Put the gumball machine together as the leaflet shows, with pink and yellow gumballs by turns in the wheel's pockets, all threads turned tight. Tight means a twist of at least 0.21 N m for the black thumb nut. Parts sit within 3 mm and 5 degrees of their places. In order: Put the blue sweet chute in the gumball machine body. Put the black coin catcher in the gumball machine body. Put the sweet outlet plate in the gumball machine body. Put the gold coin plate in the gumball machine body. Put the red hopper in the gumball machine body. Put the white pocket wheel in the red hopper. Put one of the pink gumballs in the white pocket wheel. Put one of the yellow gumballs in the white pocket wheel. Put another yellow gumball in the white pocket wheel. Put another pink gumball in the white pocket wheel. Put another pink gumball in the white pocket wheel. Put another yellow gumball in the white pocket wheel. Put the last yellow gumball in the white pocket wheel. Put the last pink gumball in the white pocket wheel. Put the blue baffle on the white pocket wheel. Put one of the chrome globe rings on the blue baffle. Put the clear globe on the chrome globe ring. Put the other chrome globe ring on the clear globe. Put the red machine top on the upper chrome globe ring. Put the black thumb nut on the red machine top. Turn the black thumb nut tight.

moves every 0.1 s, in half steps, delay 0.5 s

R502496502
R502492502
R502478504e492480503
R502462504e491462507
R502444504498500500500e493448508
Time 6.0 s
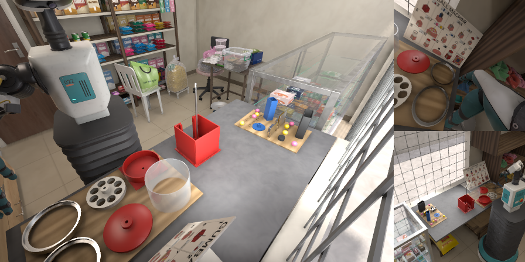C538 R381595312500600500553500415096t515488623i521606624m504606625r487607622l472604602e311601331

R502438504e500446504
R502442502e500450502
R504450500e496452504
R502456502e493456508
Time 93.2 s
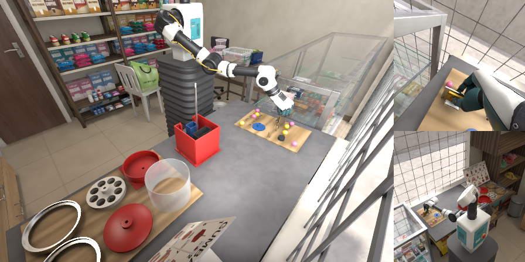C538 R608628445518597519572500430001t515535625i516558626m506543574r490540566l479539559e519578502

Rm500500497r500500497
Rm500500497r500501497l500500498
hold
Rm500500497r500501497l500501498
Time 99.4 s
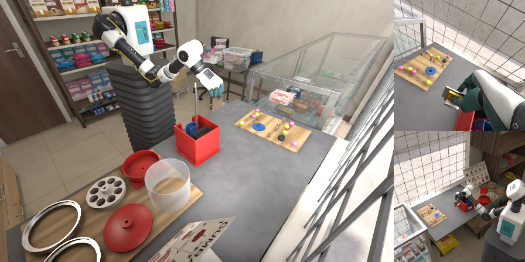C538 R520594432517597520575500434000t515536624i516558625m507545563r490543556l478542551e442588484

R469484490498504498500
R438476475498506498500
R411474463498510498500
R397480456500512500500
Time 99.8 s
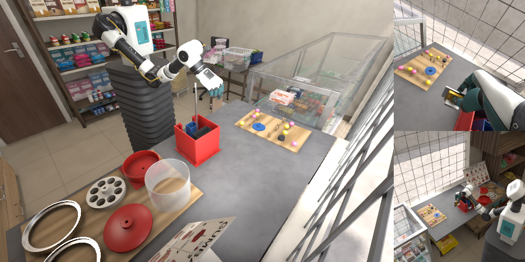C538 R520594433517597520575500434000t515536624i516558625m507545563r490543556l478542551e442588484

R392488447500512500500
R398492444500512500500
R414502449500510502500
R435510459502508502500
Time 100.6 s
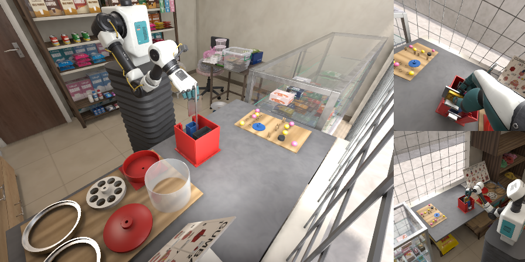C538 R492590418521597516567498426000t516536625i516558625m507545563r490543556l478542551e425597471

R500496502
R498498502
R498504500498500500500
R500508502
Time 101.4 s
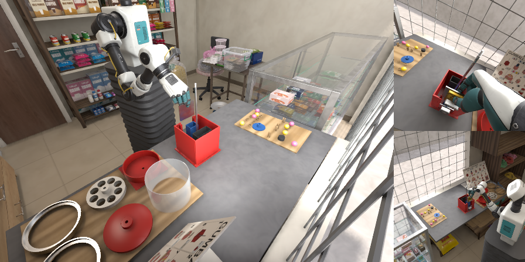C538 R485592414520597517566499425000t516536625i516558625m507545563r490543556l478542551e414599464

R500508504
R500508504
R500508502
R500508502
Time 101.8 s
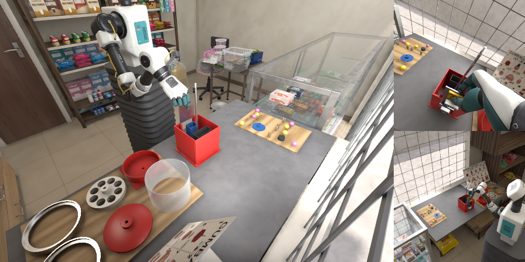C538 R485595413520597516566499425000t516536625i516558625m507545563r490543556l478542551e413600465

R500506502
hold
hold
hold
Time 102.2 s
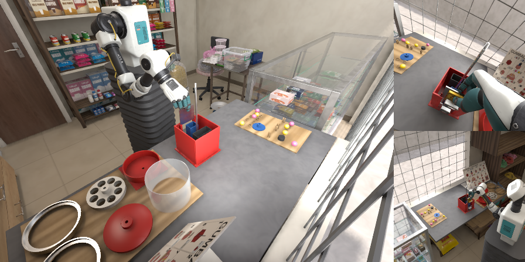C538 R485598413520597516566499425000t516536625i516558625m507545563r490543556l478542551e412601465

R498518506498500498500
R498540506
R498554506498500500500
R500546504
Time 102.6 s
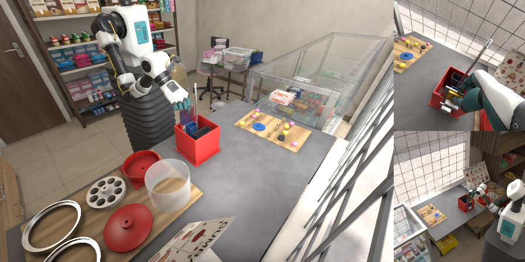C538 R485599413520597516566499425000t516536625i516558625m507545563r490543556l478542551e411601466

R500536504
R500524502
R500510502
hold
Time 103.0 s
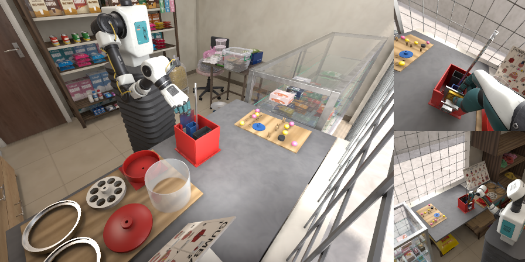C538 R485605414521597515566498425000t516536625i516558625m507545563r490543556l478542551e409603468

Rt501514495
hold
hold
Rt500507498i501492498
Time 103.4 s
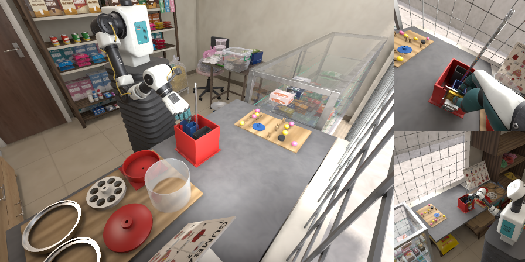C538 R485612414520597515566497425000t516536625i516558625m507545563r490543556l478542551e407605471

Rt501500500i500499500
Rt501498500i500502500
Rt501496500i500504500
hold
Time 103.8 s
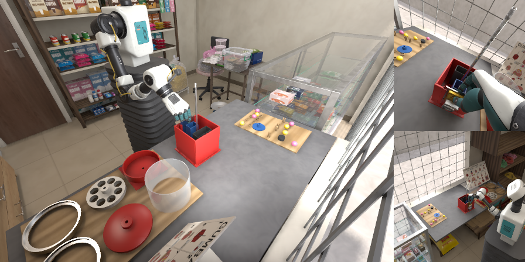C538 R485612414520597515566497425000t515536624i516558626m507545563r490543556l478542551e406605471

Rt500497500
hold
hold
hold
hold
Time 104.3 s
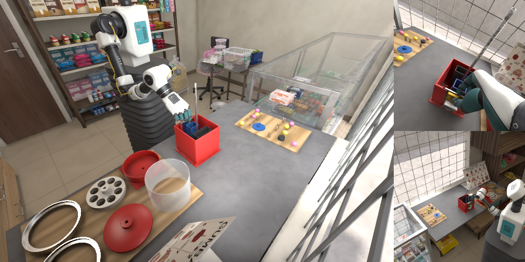C538 R485612414521597515566497425005t516533625i516561626m507545563r490543556l478542551e406605471

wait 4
R500498502
hold
hold
hold
R500474504
R500454504
R494448500496504498500t500499500m500500502r500499501l500499501
R486464497492510497500r500499502
R475480492488512497500m500499507r500498506l501498505
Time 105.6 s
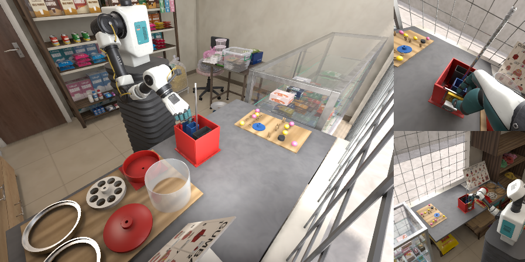C538 R485612414520597515566497425008t516531625i516563626m507545563r490543556l478542551e406605471

R469492488488512499500t499500500m500499504r500499504l501499503
R475498490492508499500m499499507r500499507l501499506
Rm499500505r500499505
Rm500500505l500499504
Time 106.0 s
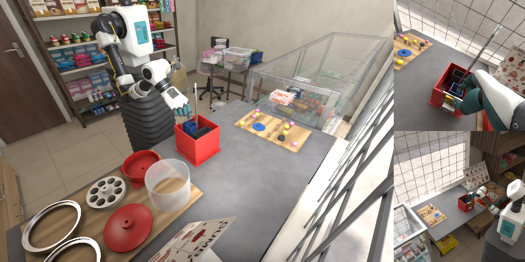C538 R484605413522597512564495423008t516531625i516563626m507545564r490542557l478541551e408604470

Rm500500502r500500502
Rm500500501
Rt500499500i499502500m500500501
Rt500490502i500513502m499501512
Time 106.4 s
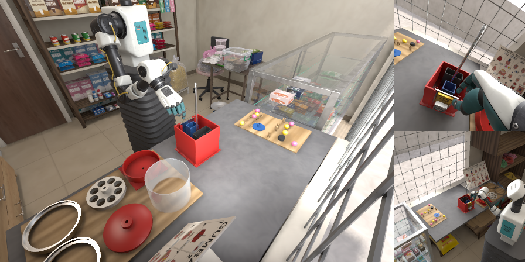C538 R480604411523597505560490420008t515530625i516563626m506543571r490541563l479540557e404605470

R500496502t500475502i502527502m498513534
Rt500464499i506535499m499543547
Rt500468497i506527497m499557537
Ri506516496m502543515
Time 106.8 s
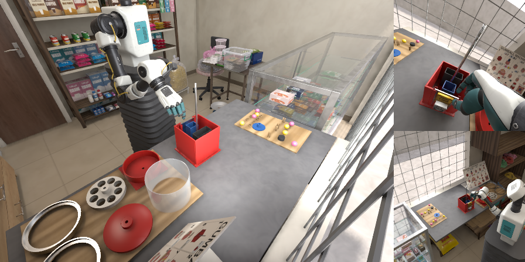C538 R480604411523597505560490420008t515530625i516563626m506543574r490541566l478539559e404605470

Rm502525502
hold
Rm500506500
R494496500498502500500t500511501i501496500m500493499
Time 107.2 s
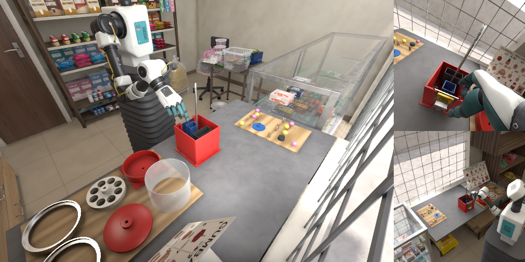C538 R480604411523597505560490420079t515496625i520599626m504581624r490541566l478539559e404605470

R475498490492508499500t500516502i501491500m500489500
R452502478486516499500t500514501m500489500
R430510468480522500500t500511500i500496498m500488500
R419516464476524500500t500510500i500493499m500488500
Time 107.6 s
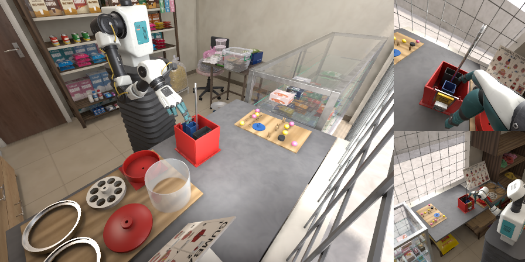C538 R480604411523597505560490420096t515488623i523602626m506605626r490541566l478539559e404605470

R417530463476526502500t500511500i500490500m500488500
R416542465476526502500t500510500i500488500m500488500
R420550468476526502500t500509500i500489500m500488500
R420552468476524502500t500509500i500488500m500488500
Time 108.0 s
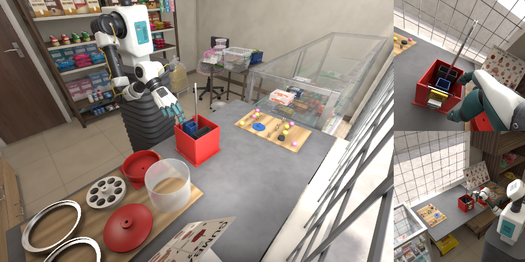C538 R474605407524597498554485417074t515504625i524592626m506594626r490541566l478539559e399606470

R418552466478524504500t500509500i500488500m500494500
R422548468478522504500t500503500i500494500m500494500
R434542473480518502500t500504500i500495500
R451532480486514503500t501504499i500497499m500496499
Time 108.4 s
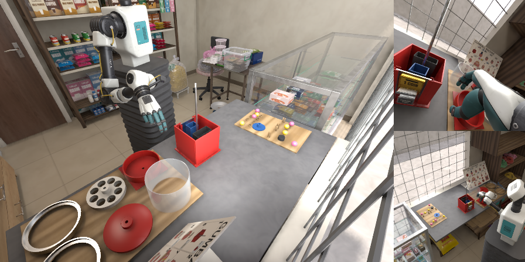C538 R457612399520595478539472412048t515516625i524580626m506578626r490541566l478539559e381608471

R473516490492508501500t500502499i500498499m500499499
Rt500501500
Ri500501500
hold
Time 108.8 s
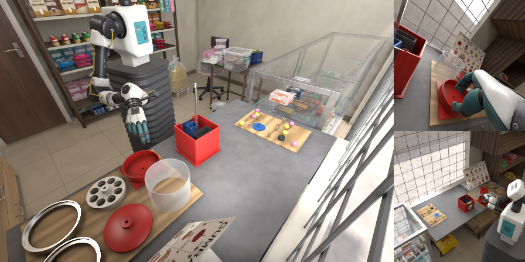C538 R441622391514591461526459413029t515524625i524569626m506568626r490541566l478539559e364606474

Rm500500501
hold
R502498500
hold
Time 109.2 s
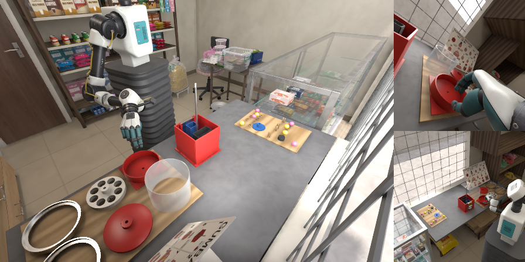C538 R436625389512589456522454414024t515527624i524566625m506566625r490541566l478539559e358605474

R502498500
R502498500
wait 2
R502500502
R502518502
R502536500
R502544500500502502500
R502538500
R502536502
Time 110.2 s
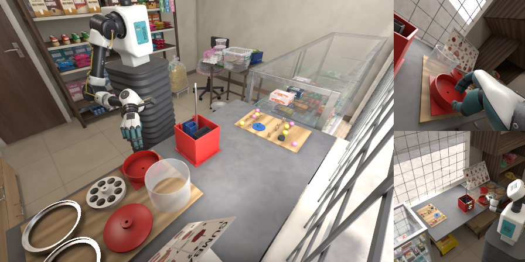C538 R436625389511589456522455414024t515527625i524567625m506566626r490541566l478539559e358605474

R502532502
R502520502
hold
hold
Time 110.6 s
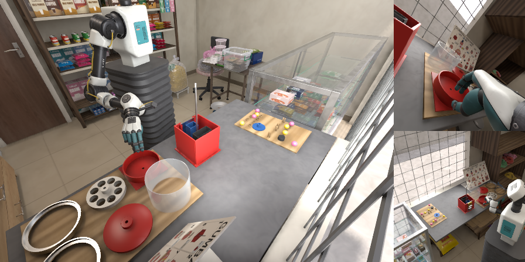C538 R436631388511589456522455414024t515527625i524567625m506566626r490541566l478539559e359606477

Rt500506500i500497501m500494500
hold
Ri500496500m500494499
Rt501499500i500494500m500494500
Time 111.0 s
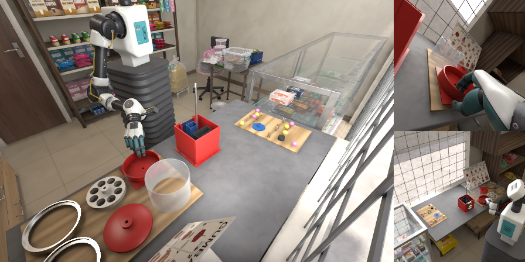C538 R436638389510589456522455414024t515527625i524567625m506566626r490541566l478539559e361607479

Ri500494500m500495500
R502498500i500494500m500495500
Ri500493500m500499500
Rt501499500i500494500
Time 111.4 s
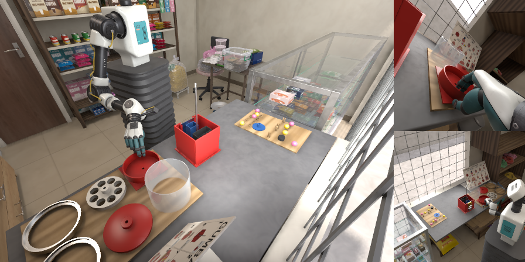C538 R436638389510589456522455414017t514531625i524564626m506561626r490541566l478539559e361607479

Rt501503499i499498499m500498499
Rt501507498i498496498m500495498r500500499l501500499
Rt502512497i498495497m500494497r500500497l501500497
Rt502513497i499494498m499493497
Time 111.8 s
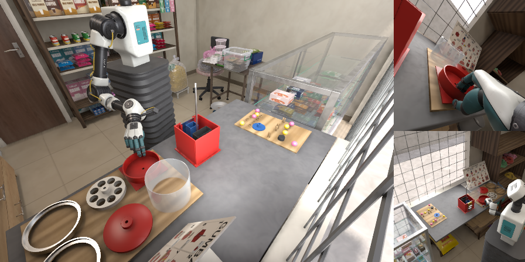C538 R436638388510589456522455414012t514530625i524557626m506557626r490541566l478539559e361607479

Rr500500497l501500497
Rr500500497l501500497
Rm500494497
Rr499500497l500500498
hold
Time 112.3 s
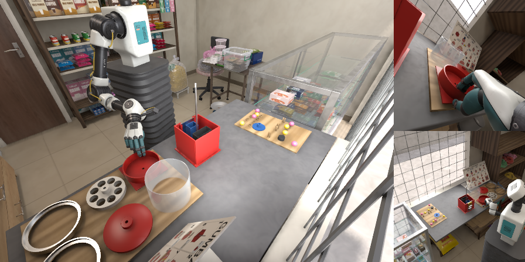C538 R436638388510589456522455414010t514531624i523556626m507556626r490541565l479539558e361607479

Ri499496498r500501497l500501498
R502484500
R502460500
R504430502498496500500r499501498l500501499
R505410508498490500500t502510497i499494498m500495498
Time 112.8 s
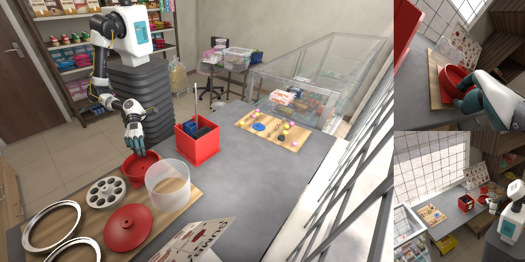C538 R436638389510589456522455414008t514532624i524555625m506555625r490540560l479539554e361607479

R511396513498482500500
R521386518498476500500r500501499l500501499
R537384515498472500500m499494497
R554390504500468500500
